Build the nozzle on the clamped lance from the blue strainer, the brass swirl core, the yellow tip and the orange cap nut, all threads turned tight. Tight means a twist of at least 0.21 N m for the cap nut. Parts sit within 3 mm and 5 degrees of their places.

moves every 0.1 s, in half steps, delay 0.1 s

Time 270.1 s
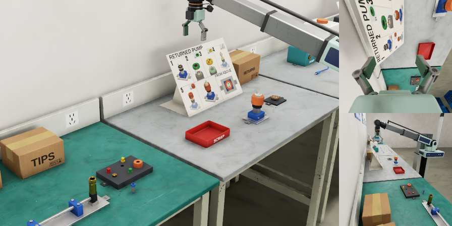C525 R527652776500600500570500428096e546602762

hold
B505500500
B516501500
B531501500
B545501499
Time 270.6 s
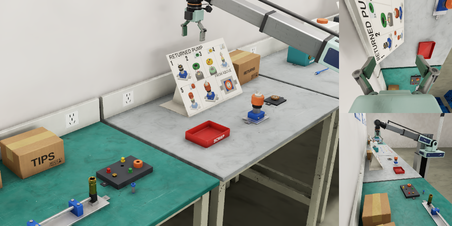C525 R523652771500600500570500428096e542602757

B554502499
B557502499
B554502500
B546502500
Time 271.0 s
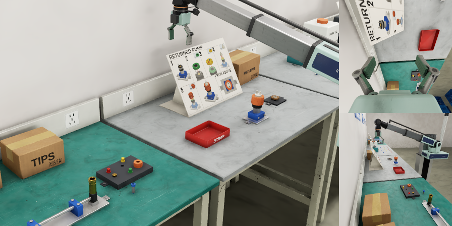C525 R508652756500600500570500428096e530602744

B534501500
B519501500
hold
hold
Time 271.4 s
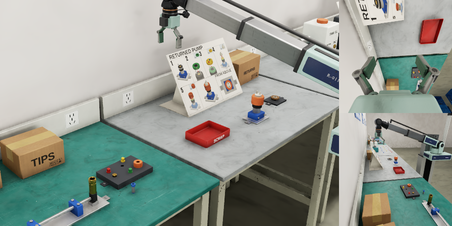C525 R499652746500600500570500428096e519602733

hold
hold
hold
hold
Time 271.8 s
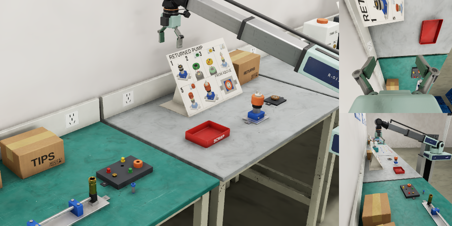C525 R500652747500600500570500428096e519602733

R495504480500500500497
R491510456500500500490
R484516421
R480522397500500500482
R477526380
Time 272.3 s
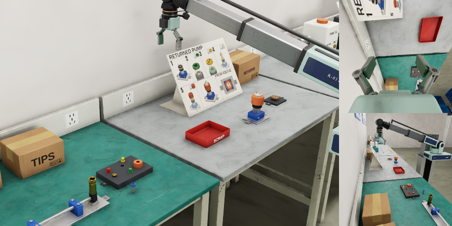C525 R498654739500600500570500428096e518604723

R472530372500500500475
R471532368
R471532368500500500488
R473534368
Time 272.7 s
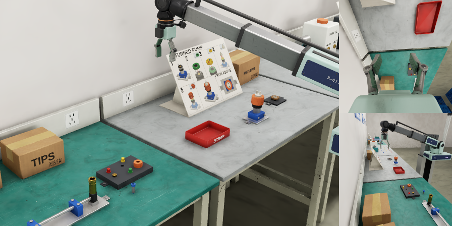C525 R494658720500600500570500428071e515608708

R473534368500500500493
R473536368
R473534368498500499493
R473536368
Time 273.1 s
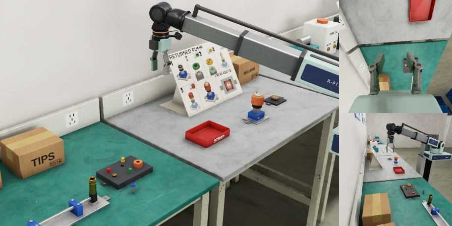C525 R489664698500600501570500428056e512613688

R473538370498500501494
R473540370
R473540370500500500493
R473542370
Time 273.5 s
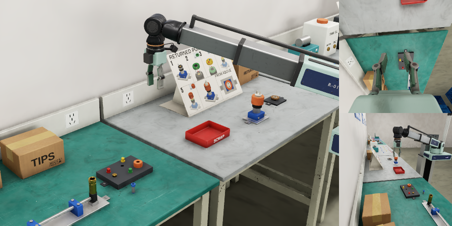C525 R485670676500600500570500428042e508619669

R473542370500500500494
R475546371
R474548373
R474550373
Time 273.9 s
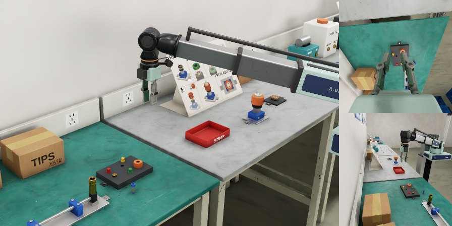C525 R480678654500600500570500428028e504625650

R474550375
R476554375
R475556377
R475562377
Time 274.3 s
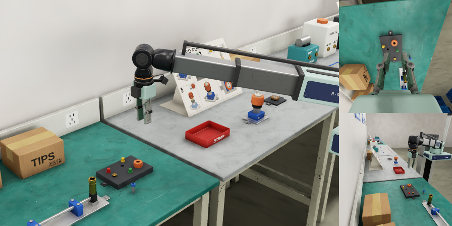C525 R476686633500600500570500428028e500633631

R474568381
R477574386
R477580392
R480588404
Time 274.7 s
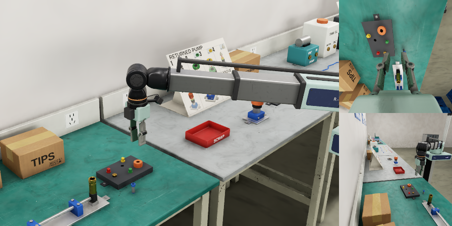C525 R471697613500600500570500428028e496642613

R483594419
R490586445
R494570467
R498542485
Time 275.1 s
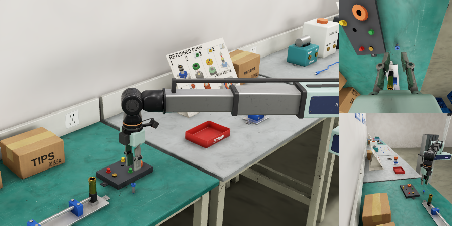C525 R468713598500600500570500428028e493656600

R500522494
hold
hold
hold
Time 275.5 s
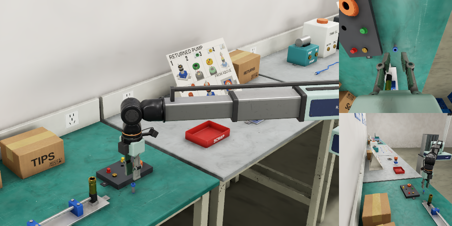C525 R468718596500600500570500428028e493661599

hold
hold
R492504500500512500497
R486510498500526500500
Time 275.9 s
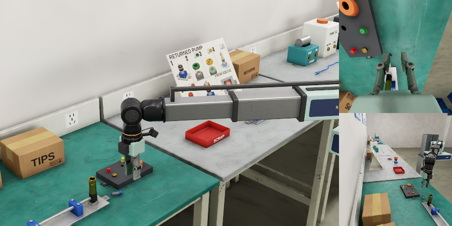C525 R468718596500600500569500428028e493661599

R480516497500536500500
R480518497500540500500
R480518497500540500500
R480520497500540500500
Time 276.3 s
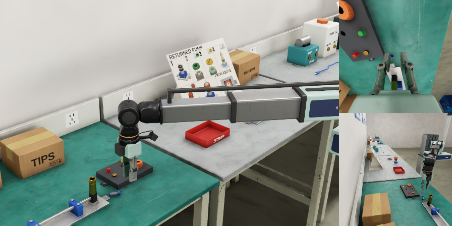C525 R465720596500600500556500417026e490662599

R482522497500540500500
R485522496500540500500
R486522496500536500500
R490522497500532500500
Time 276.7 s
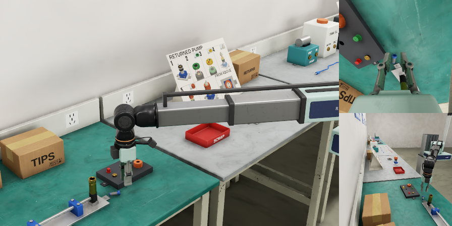C525 R462724595500600500533500405025e486666598

R494516500500522500500
hold
hold
hold
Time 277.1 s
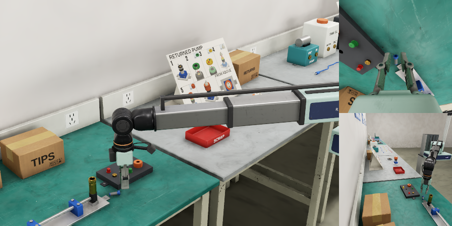C525 R461726595500600500521500402025e486668598

hold
R493506496500498500500
R487512494
R487520494
R492524498
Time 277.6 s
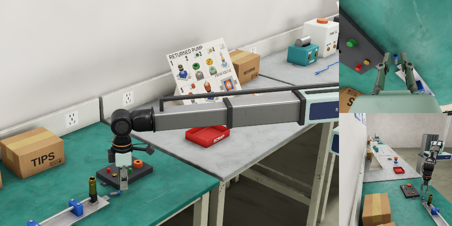C525 R460728595500600500521500402025e485669598

R498524499
R500524500
R500524500
R500524500
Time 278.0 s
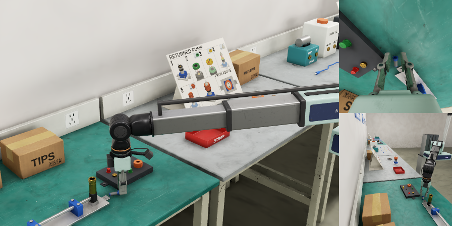C525 R459732595500600500522500402025e484672597

R500518500
hold
hold
R500500500500500500486
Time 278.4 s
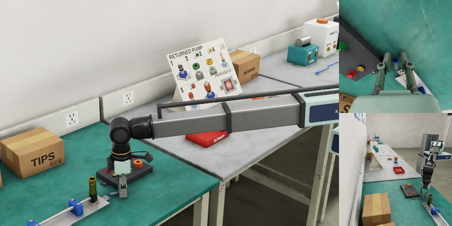C525 R459735595500600500522500402025e484675597

hold
hold
hold
hold
R500500500500500500495
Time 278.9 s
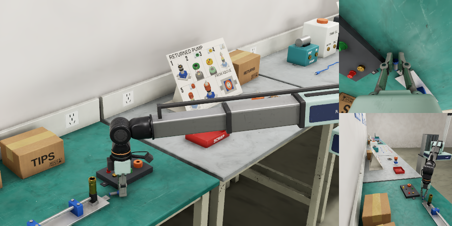C525 R459735595500600500522500402015e484675597

hold
hold
R500482500
R500462500
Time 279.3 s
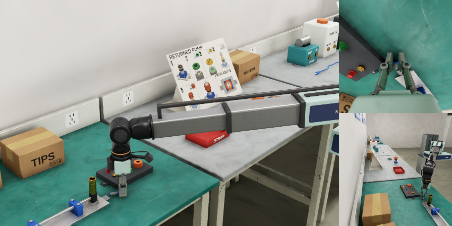C525 R459734595500600500522500402014e484675597

R500440500
R499430498
R499432498504494501500
R497442497508488500500
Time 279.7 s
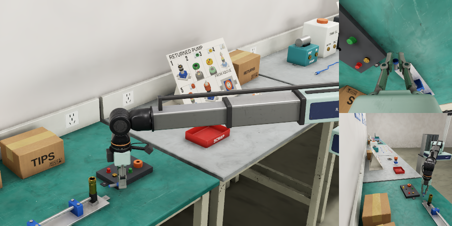C525 R459725594500600500522500402014e484668597

R496452499516480500500
R496460499525472500500
R496464499529466500500
R494466498532464498500
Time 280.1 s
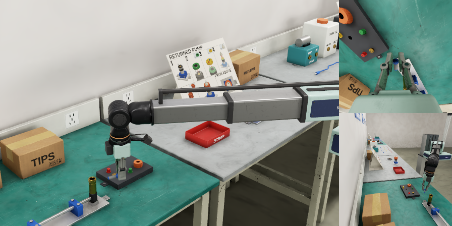C525 R458717594499600510534510406014e484660593

R492466498532462496500
R493468496532462496500
R493468496534462497500
R493468494535464495500
